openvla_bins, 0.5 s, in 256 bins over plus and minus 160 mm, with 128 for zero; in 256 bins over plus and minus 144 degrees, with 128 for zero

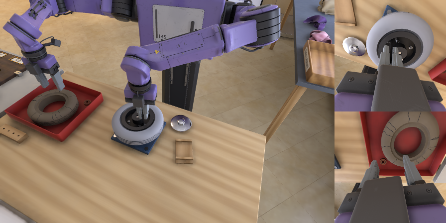R -438 -102 719, -2 68 73, -98 -17 13, 56. L -84 9 667, -2 68 73, -99 -11 8, 8. Base. Camera 637, 2 -68 -73

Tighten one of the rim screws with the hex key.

128 128 128 128 128 128 153 127 128 127 128 135 136 0 128 128 128
